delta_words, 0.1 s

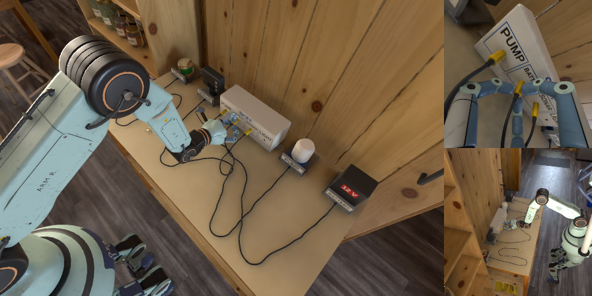R 54 669 529, 67 33 66, 73 -46 -51, 16, tips 0 -17 132, 13 7 131, -15 7 131. Base. Camera 1553, 1 85 53, 100 -1 0

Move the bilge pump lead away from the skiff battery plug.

R left 1 near 2 tipaway 0 open 14t500493501i506504502m496505502 B500500500
